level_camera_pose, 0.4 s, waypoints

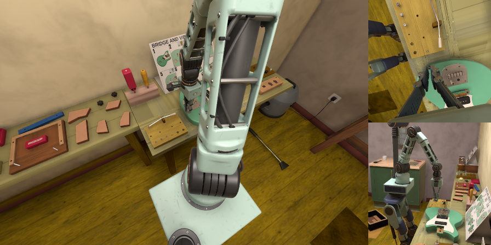R 20 574 459, -1 100 0, -48 0 87, 7. Base. Camera 669, 0 83 55, 100 0 0
R505643365499600500452500587007 B500500500

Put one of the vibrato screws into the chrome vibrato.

R520645383500600501452499587000
